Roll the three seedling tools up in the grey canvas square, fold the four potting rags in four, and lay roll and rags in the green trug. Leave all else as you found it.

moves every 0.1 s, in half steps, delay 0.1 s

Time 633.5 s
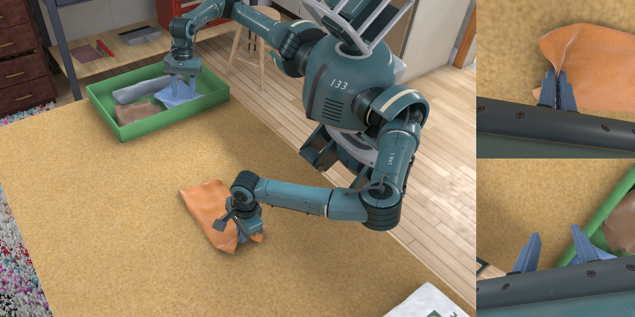C543 R458710546496597476401500517046e493668626 L505745430497600505450494587004e577677402

L520500465502500501500e529492489
L520500465e529500489
L520500465e528500491
L513502477e516498496
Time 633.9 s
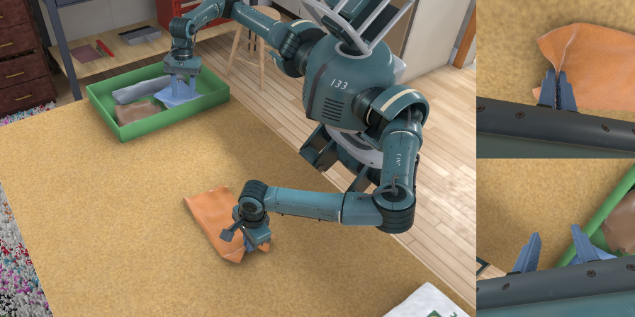C543 R458710546496597476401500517046e493668626 L509745422496600506450493587004e583676400

Le505500499
hold
hold
hold
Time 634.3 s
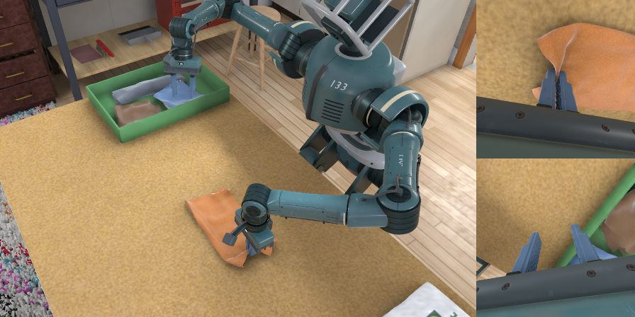C543 R458709546496597476401500517046e493668626 L509745421496600506450493587004e584676400

hold
L500492500498500499500
L498484499497500498500
L497480501495500497500
L498478503495500497500
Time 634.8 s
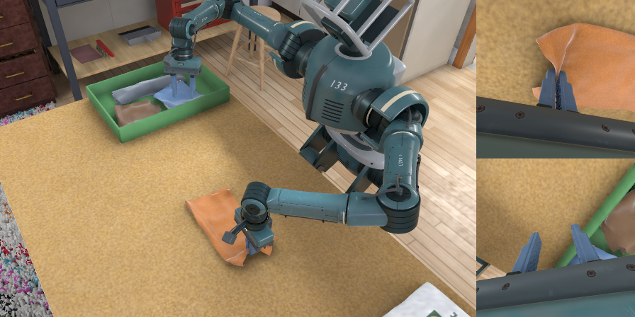C543 R458710546496597476401500517046e493668626 L509742421497600504450495587004e583674400

L497476505495500497500
L497476505493500496500
L493476508493500496500
L492472509495500497500
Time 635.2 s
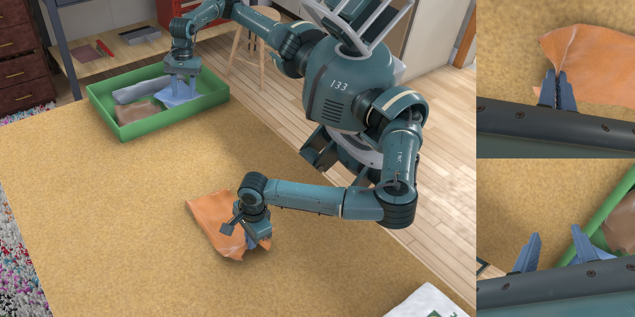C543 R458710546496597476401500517046e493668626 L509737422500600499450501587004e580672401

L492468514496500495500
L490468517495500497500
L488470521495500497500
L487472523495500497500
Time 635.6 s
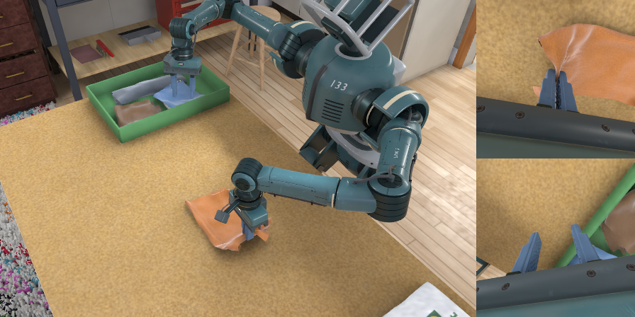C543 R458710546496597476401500517046e493668626 L506731426502600496450505587004e576668404

L487474523493500496500
L486474524490500494500
L484476528490500494500
L484478528490500494500
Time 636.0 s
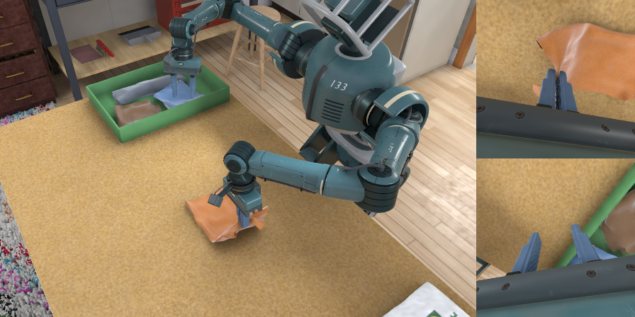C543 R458710546496597476401500517046e493668626 L504725431506599490451512586004e569664408

L483482529490500494500
L482486531488500493500
L480492530488500493500
L480494530488500493500
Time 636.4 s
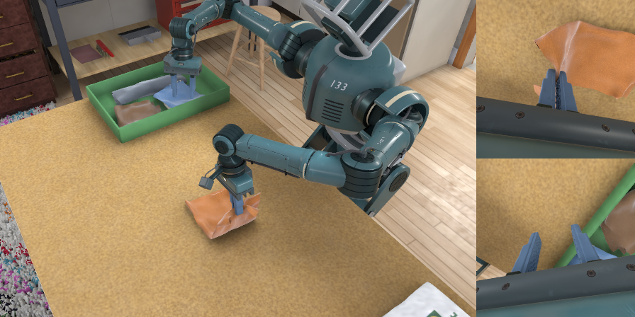C543 R458710546496597476401500517046e493668626 L500721437510598483451520585004e562662413

L482496531486500492500
L482496531486500492500
L480498530485500494500
L482498531487500495500
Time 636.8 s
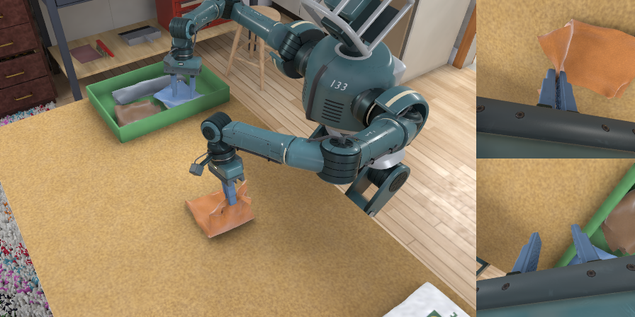C543 R458710546496597476401500517046e493668626 L496720444516595473453531582004e553660421

L482500531488500493500
L483504529486500492500e463488552
L483510529486500492500e464484558
L483512529488500493500e467490557
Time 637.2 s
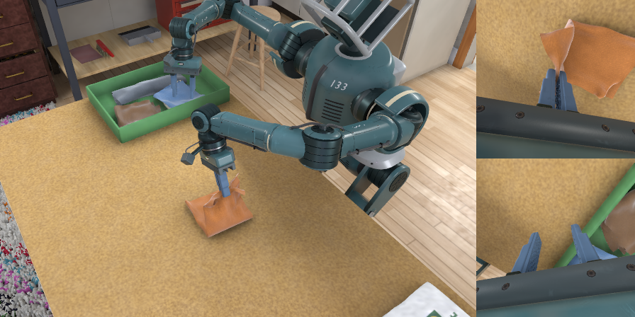C543 R458709546496597476401500517046e493668626 L492721451521591464455542579004e544659431

L485516526488500493500e471498555
L483516525486500492500e470504559
L483516525488502493500e472510556
L485520526490502494500
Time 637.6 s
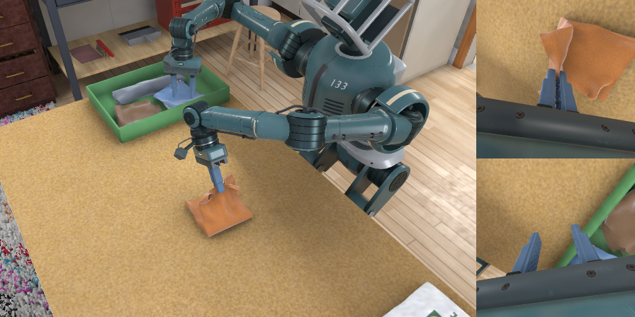C543 R458710546496597476401500517046e493668626 L489724457526585455457552574004e538658444

L487524523489500496500
L487524523489500496500
L486524520490500494500
L488526516490500494500
